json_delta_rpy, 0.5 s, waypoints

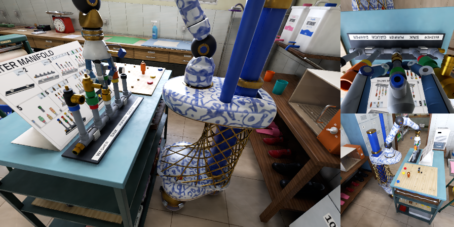R 413 261 979, 0 1 -100, 54 84 1, 18, tips 0 -18 146, 17 9 147, -12 7 145. Base. Camera 99 754 1235, 9 -81 -58, -99 -16 6

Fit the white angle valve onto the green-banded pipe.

{"arm": {"position": {"x": -0.7, "y": -0.4, "z": 4.0}, "rotation": {"roll": -0.7, "pitch": -0.3, "yaw": -0.1}, "grip": 0.11, "thumb": {"thumb_x": 0.0, "thumb_y": 1.5, "thumb_z": -0.3}, "index": {"index_x": -3.1, "index_y": -1.1, "index_z": -1.1}, "middle": {"middle_x": -1.2, "middle_y": 1.0, "middle_z": 0.1}}, "base": {"forward": -0.1, "left": -0.2, "turn_left": 0.0}}
